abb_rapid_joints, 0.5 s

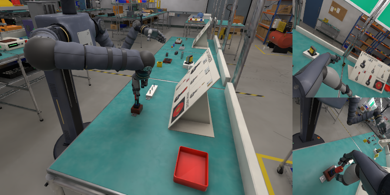R joints 100 53 -108 94 132 -73 -83, 475 -212 897, 0 -1 -100, -40 92 -1, 28, tips 16 25 125, 24 68 125, 7 68 126, -10 41 61, -22 40 56. L joints 11 30 34 130 69 -83 60, 473 307 1047, 40 -83 -39, -91 -42 -2, 96, tips 15 12 123, 21 -106 124, 4 -106 125, -13 -107 122, -28 -104 102. Torso joints 614. Base. Camera 654 -863 1284, -17 84 -51, 98 22 3
T_ROB_R: MoveAbsJ [100.2,53.3,-108.0,94.0,132.4,-72.5,-83.4], vmax, fine, tool0;
T_ROB_R: g_MoveTo 27.9;
T_ROB_R: Set_thumb [15.5,25.5,124.5];
T_ROB_R: Set_index [23.9,68.4,125.2];
T_ROB_R: Set_middle [6.5,68.4,125.5];
T_ROB_R: Set_ring [-9.8,40.6,61.3];
T_ROB_R: Set_little [-21.6,39.7,55.8];
T_ROB_L: MoveAbsJ [11.4,29.7,34.4,130.1,68.9,-83.4,59.7], vmax, fine, tool0;
T_ROB_L: g_MoveTo 96.0;
T_ROB_L: Set_thumb [15.0,12.0,123.1];
T_ROB_L: Set_index [21.1,-105.6,124.2];
T_ROB_L: Set_middle [4.0,-106.2,125.3];
T_ROB_L: Set_ring [-12.6,-106.9,121.5];
T_ROB_L: Set_little [-28.2,-104.4,102.2];
Set_torso [613.7];
Set_base [0.0,0.0,0.0];

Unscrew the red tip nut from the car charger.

T_ROB_R: MoveAbsJ [111.1,65.4,-119.8,115.0,106.2,-41.8,-21.3], vmax, fine, tool0;
T_ROB_R: g_MoveTo 28.2;
T_ROB_R: Set_thumb [15.6,25.2,124.5];
T_ROB_R: Set_index [23.9,68.5,125.1];
T_ROB_R: Set_middle [6.7,68.3,125.5];
T_ROB_R: Set_ring [-9.8,41.2,65.7];
T_ROB_R: Set_little [-20.9,39.7,59.2];
T_ROB_L: MoveAbsJ [11.1,29.5,34.4,130.1,68.8,-83.3,59.5], vmax, fine, tool0;
Set_torso [614.6];
